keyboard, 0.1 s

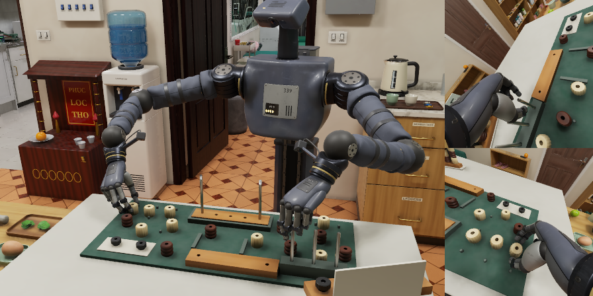R -280 592 1130, 40 91 -10, -24 0 -97, 41, tips 16 19 124, 24 74 126, 6 75 125, -10 40 66, -21 39 60. L 150 514 835, -7 100 -5, 81 9 59, 14, tips 15 -26 124, 15 -67 125, 6 -44 74, -10 -40 66, -21 -39 60. Base. Camera 630, -1 35 94, 100 2 0

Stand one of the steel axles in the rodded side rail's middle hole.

R> x8 thumb 0 2 0 index 0 -2 0 middle 0 -2 0 L> f2 x6
